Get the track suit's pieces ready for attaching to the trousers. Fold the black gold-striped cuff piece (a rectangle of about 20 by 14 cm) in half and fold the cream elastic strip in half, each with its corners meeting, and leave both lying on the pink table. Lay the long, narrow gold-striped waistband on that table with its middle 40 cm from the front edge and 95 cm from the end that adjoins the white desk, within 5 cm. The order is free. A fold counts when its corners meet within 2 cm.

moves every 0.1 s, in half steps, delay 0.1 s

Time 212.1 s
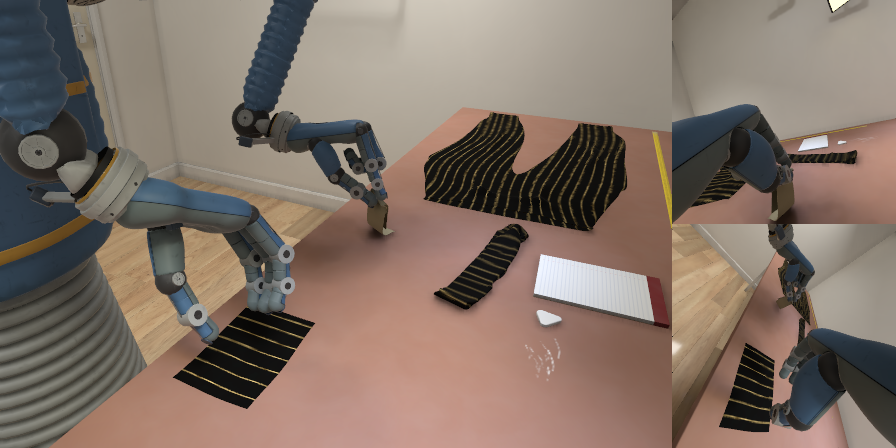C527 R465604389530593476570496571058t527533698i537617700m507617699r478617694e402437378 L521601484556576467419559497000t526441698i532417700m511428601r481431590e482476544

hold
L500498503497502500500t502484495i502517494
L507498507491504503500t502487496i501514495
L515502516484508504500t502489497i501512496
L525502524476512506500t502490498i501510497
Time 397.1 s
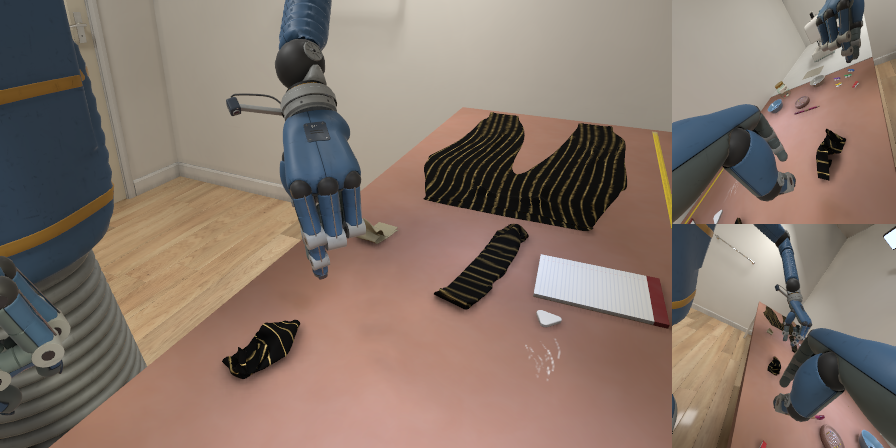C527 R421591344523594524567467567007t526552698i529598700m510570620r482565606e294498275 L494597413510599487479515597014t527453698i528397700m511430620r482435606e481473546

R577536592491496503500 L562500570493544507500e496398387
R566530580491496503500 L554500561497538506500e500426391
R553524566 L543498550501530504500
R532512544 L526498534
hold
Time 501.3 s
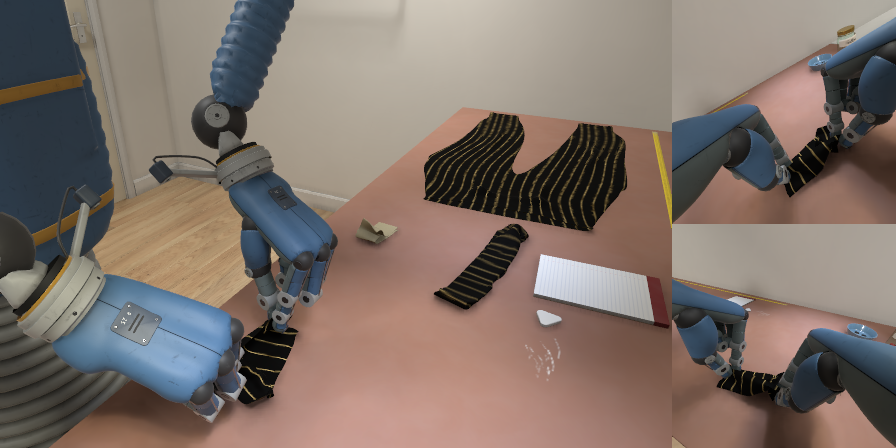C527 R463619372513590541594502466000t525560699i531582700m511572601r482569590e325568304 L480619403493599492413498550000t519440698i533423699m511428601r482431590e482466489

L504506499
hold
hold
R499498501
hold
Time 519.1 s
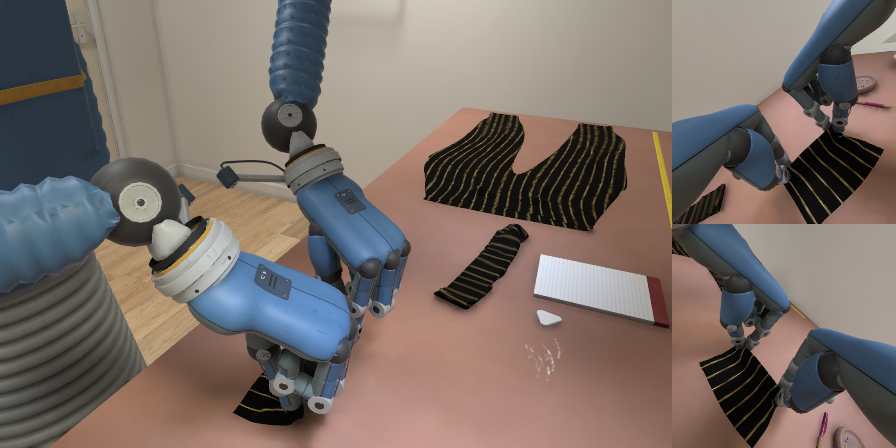C527 R490615362501600504600499497000t524560699i531582700m511572601r482569590e361549305 L507615394503600491427508567000t518440698i533423699m511428601r482431590e484468496

R453488519500514497500e479518501 L448490524485492484500
R453496519500512497500e477522502 L448496524485492484500
R454504521500512497500e479526506 L448502524484492482500
R458510520499510496500e480526508 L450510522484492482500
R460516518499510496500 L451518521485494484500
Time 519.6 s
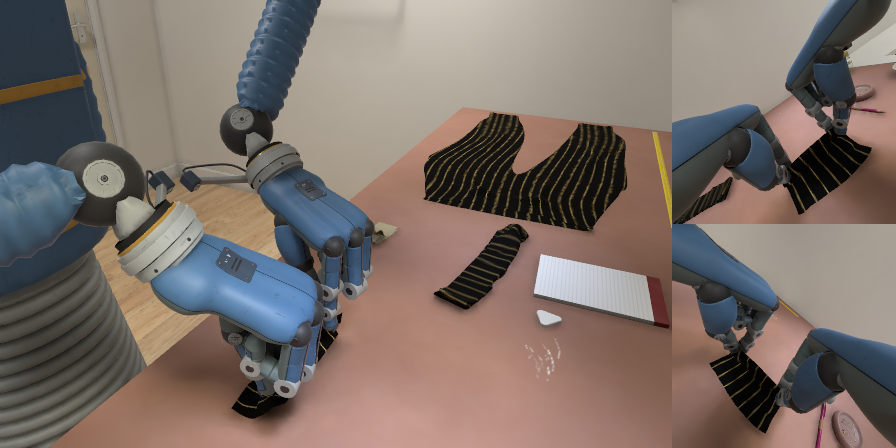C527 R482612366505600503599496488000t524560699i531582700m511572601r482569590e356552303 L498613398516597481425525561000t519440698i533423698m511428601r482431590e486477504

R463520516499510496500 L455522520485494484500
R464524514499510499500 L457524518488494484500
R468524513499508499500 L463524516489494485500
R475522512500506500500 L468524513492496488500e500566492
R480522511500504500500 L475524512492498491500e499560496
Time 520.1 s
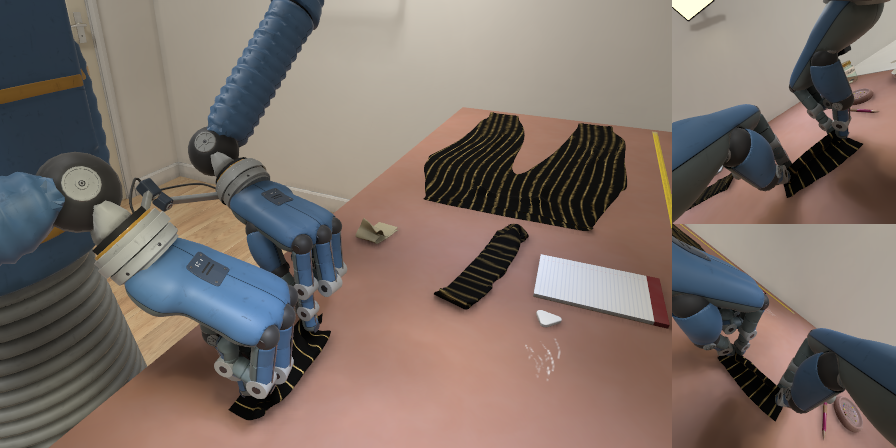C527 R475616369508600502598493481000t524560699i531582700m511572601r482569590e351557304 L490616401528592473426538555000t519440698i533423698m511428601r482431590e488490504

R484520506 L480522511493500493500
R488514505 L486516508496500496500
hold
R494502503500502500500
hold
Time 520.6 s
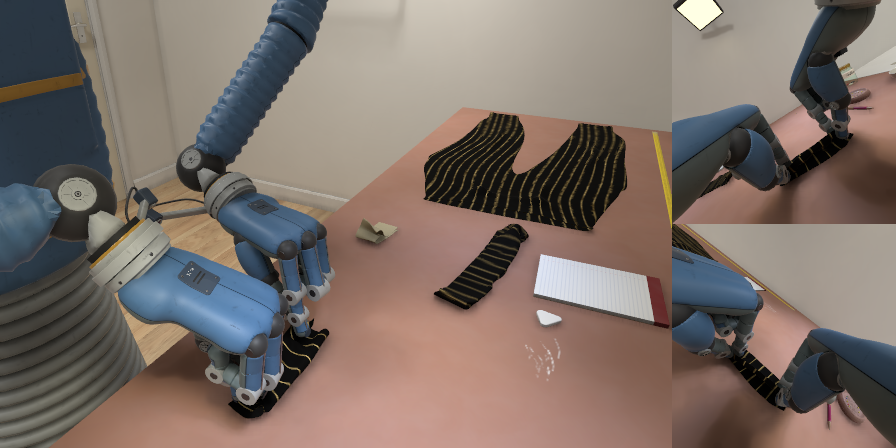C527 R473620370508600502598493480000t524560699i531582700m511572601r482569590e349559305 L487620402532590470427544553000t519440698i533423698m511428601r482431590e487498503

hold
R499496501
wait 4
L499496501
R497494500t503511496i501494498m500499503r500499502 L499494501t509487496i500504498m500501503r500501502
Rt502500498i498511502m500498511r500498508 L497492503t508499499i497488502m500501509r500504509
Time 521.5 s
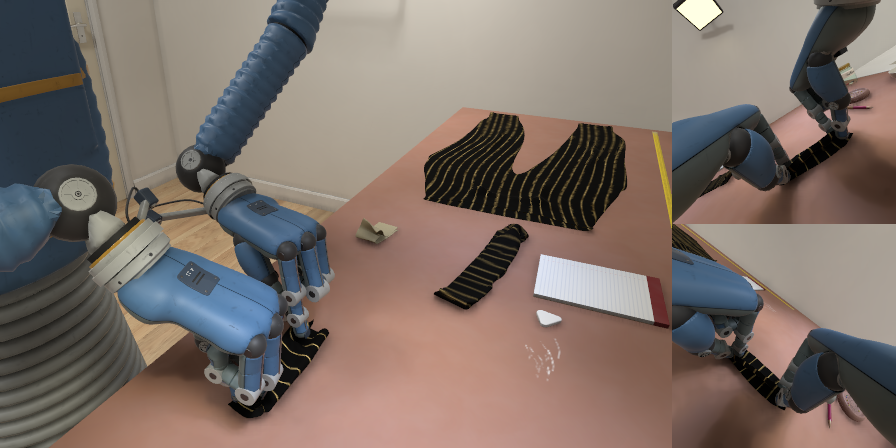C527 R473620370508600502597493479000t524560699i531582700m511572601r482569590e349559305 L487620402532590470427544553000t519440698i533423698m511428601r482431590e487498503

R496492501t502491499i498516501m500499511r500496514 L496492501t508509500i496478502m500504513r500502511
R496492501t502490499i497520500m500498513r500497512 L496492501t508510500i496475502m500501514r500501509
R497492503t501490500m500500509r500499508 L496490501t504510500i498484499r500501508
R496490501m500499505r500500503e507504502 L496488501t501504500i499492499m500500504
R494488503t500499500m500501502e507504502 L496486504t500501500i500498500m500500502
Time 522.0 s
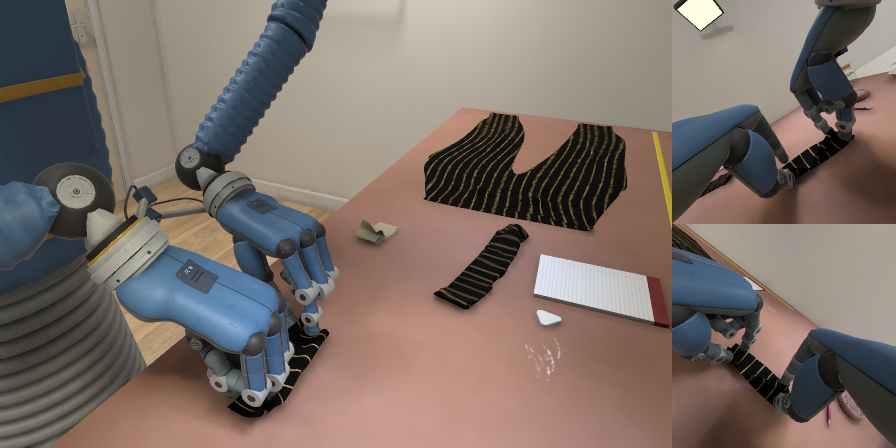C527 R472620370508600502597493479006t526551698i529597700m511569616r482565605e349559305 L487620403532590470427544553006t526449698i529403700m511431617r482434602e487498503

R490478504e504500499 L491476508
R484466504e503492494 L487466512
R481456504e503486492 L484456515
R479454503e502484490 L484454518
R476454501e500484489 L486454524
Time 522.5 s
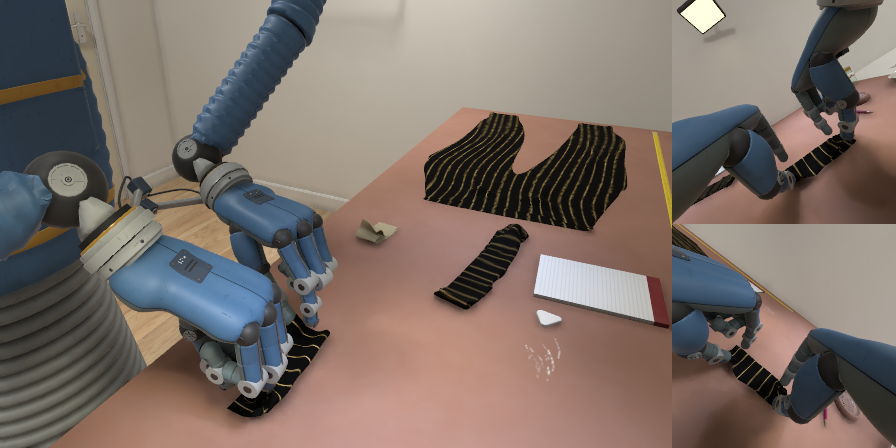C527 R471616370508600502597492479011t527549698i528601700m511570620r482565606e348559304 L485615404532590470427544553011t527451698i529399700m511430620r482435606e488495505

R476456495500498500500e494482484 L492456532500502500500
R470458482503490497500e469478469 L505460555501504499500
R461458470505482493500 L518462579501508499500
R451456453506472486500 L532466602503510500500
R439454437511466482500 L539466619503512500500
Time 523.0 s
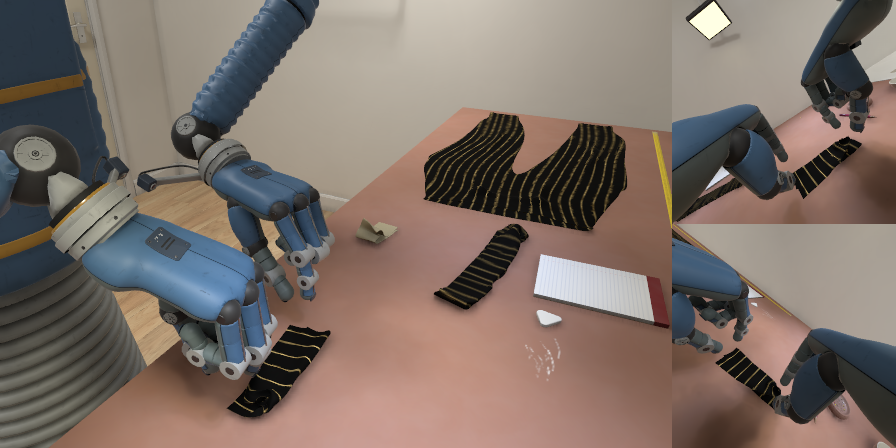C527 R466608369510599503598491482011t527549698i528601700m511570620r482565606e344555300 L485608411532590470428544554011t527451698i529399700m511430620r482435606e488488513

R431450425512462478500 L543466626503512500500e473434662
R427448418514460476500 L546466632504512499500e461438670
R425448417514458476500 L546466632504512499500e448442674
R427450415514460476500 L546466632504512499500e437444670
R434454422515462478500 L543468623504510499500e430454660
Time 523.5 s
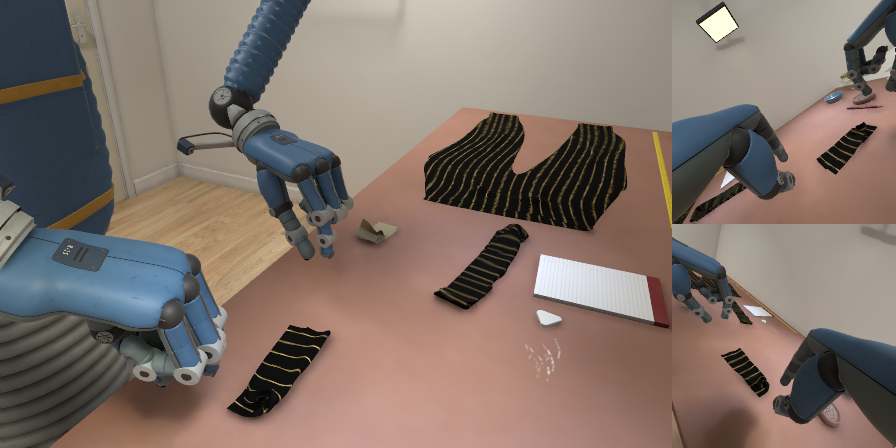C527 R456600358520597511598480503011t526549698i528601700m511570620r482565606e317541285 L492602431530590468433544560011t527451698i529399700m511430620r482435606e483476543

R440456427514468479500 L540470613504510499500e428462640
R451460436512472483500 L533474597503508500500e432472618
R461468446509480486500e455416481 L528480580503506500500e441480593
R475476458506486492500e476436486 L519486559e458488564
R487484474504494496500 L511490536
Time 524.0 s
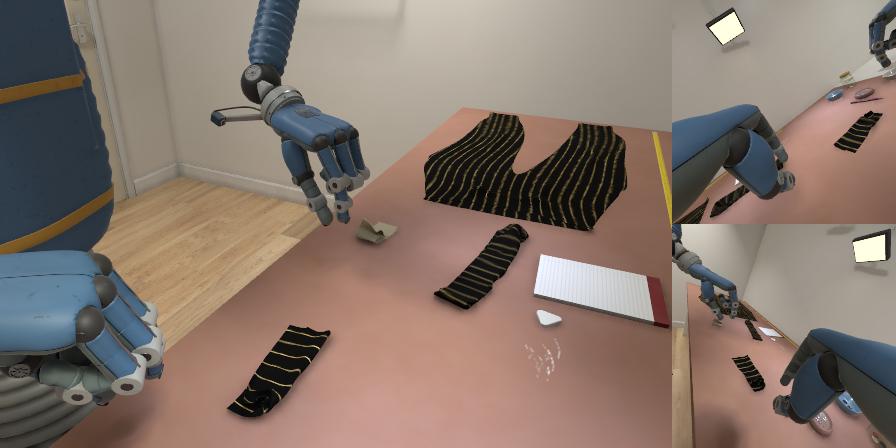C527 R445592346529593524591466524011t526549698i528601700m511570620r482565606e297522278 L500597453529590467439543566011t526451698i529399700m511430620r482435606e469469572

hold
R497496494
hold
L499496501501500499500
hold
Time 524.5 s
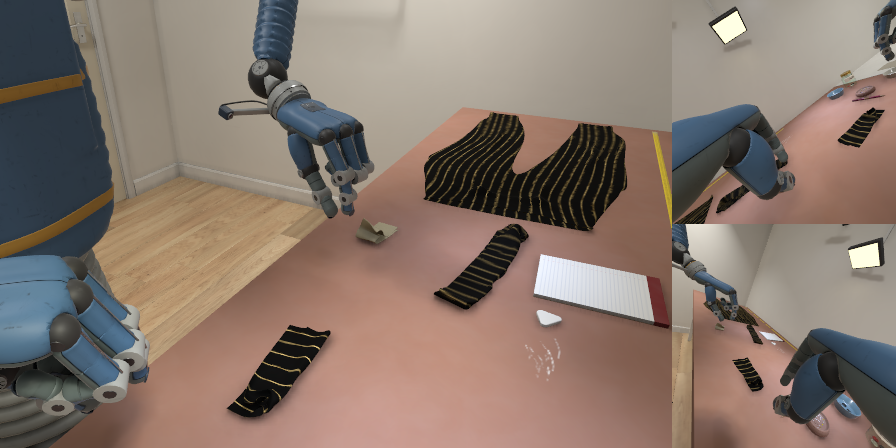C527 R443590342530591528589462527011t526549698i528601700m511570620r482565606e295516277 L502596458528590468439543567011t526451698i529399700m511430620r482435606e465469577

L497498491501498499500
L495502477501496501500
L491508449501492501500
L486516417503486503500
L480520387503482503500
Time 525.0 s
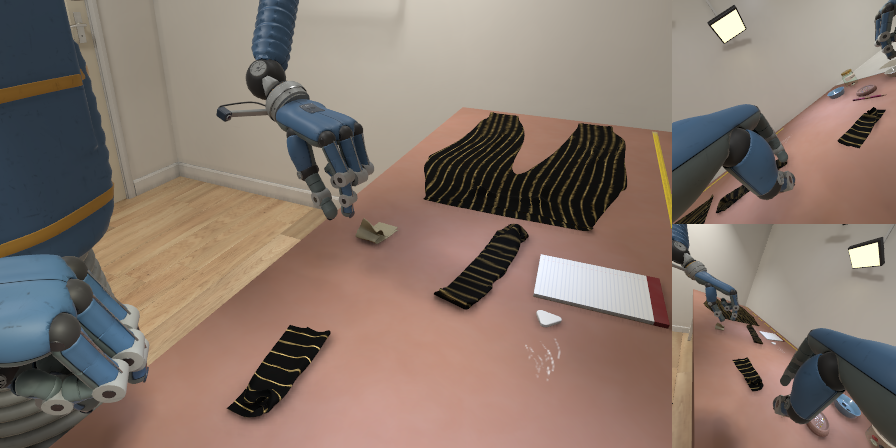C527 R443590342530591527589463527011t526549698i528601700m511570620r482565606e295516277 L502596457528591469439542567011t526451698i529399700m511430620r482435606e468468572

L477526369503478503500e588528295
L473528359504476502500e579536285
L472530355504476502500
L470530353501476501500
L470530356501476501500
